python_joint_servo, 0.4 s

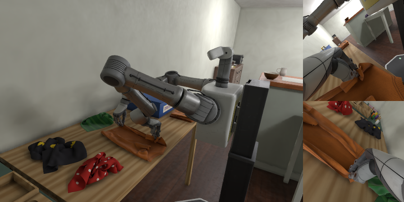R joints 86 32 -88 84 101 -49 -17, 678 22 815, -3 -18 -98, 16 97 -18, 0, tips 17 40 135, 26 54 136, 8 55 135, -11 51 132. L joints 107 58 -127 143 123 4 -48, 371 67 838, -4 -23 -97, 16 96 -24, 0, tips 17 -42 135, 26 -55 136, 6 -54 137, -12 -51 131. Torso joints 627. Base. Camera -142 1065 1426, 47 -83 -31, -86 -51 7
right.servo_j([1.509, 0.562, -1.540, 1.459, 1.756, -0.850, -0.292])
right.gripper.move(0.000)
right.move_thumb(0.017, 0.040, 0.135)
right.move_index(0.026, 0.054, 0.136)
right.move_middle(0.008, 0.055, 0.135)
right.move_ring(-0.011, 0.051, 0.132)
left.servo_j([1.870, 1.013, -2.213, 2.504, 2.154, 0.073, -0.844])
left.gripper.move(0.000)
left.move_thumb(0.017, -0.042, 0.135)
left.move_index(0.026, -0.055, 0.136)
left.move_middle(0.006, -0.054, 0.137)
left.move_ring(-0.012, -0.051, 0.131)
torso.move(0.627)
base.move(0.000, 0.000, 0.000)

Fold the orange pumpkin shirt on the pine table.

right.servo_j([1.552, 0.480, -1.571, 1.376, 1.763, -0.941, -0.270])
right.move_thumb(0.023, 0.085, 0.110)
right.move_index(0.018, 0.028, 0.122)
right.move_middle(0.006, 0.042, 0.128)
left.servo_j([1.314, 1.293, -1.662, 2.447, 2.184, -0.291, -1.033])
left.move_thumb(0.024, -0.086, 0.110)
left.move_index(0.018, -0.029, 0.123)
left.move_middle(0.005, -0.038, 0.128)
